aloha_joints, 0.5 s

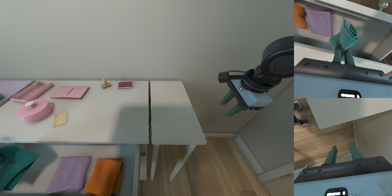R joints 148 61 -107 116 95 -83 -36, 496 -302 947, 19 1 -98, 98 -2 19, 40. L joints 139 108 -101 129 -92 85 21, 340 483 875, 20 -6 -98, 0 100 -6, 11. Torso joints 337. Base. Head 0 42. Camera 220 0 1244, 74 0 -67, 0 -100 0
[2.417, 1.893, -1.763, 2.253, -1.605, 1.485, 0.374, 0.10, 2.586, 1.065, -1.871, 2.018, 1.662, -1.453, -0.627, 0.36, 0.337, 0.000, 0.000, 0.000, -0.001, 0.734]

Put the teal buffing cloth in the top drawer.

[2.385, 1.901, -1.836, 2.253, -1.675, 1.402, 0.368, 0.05, 2.584, 1.065, -1.872, 2.018, 1.661, -1.452, -0.627, 0.36, 0.337, 0.000, 0.000, 0.000, -0.002, 0.734]
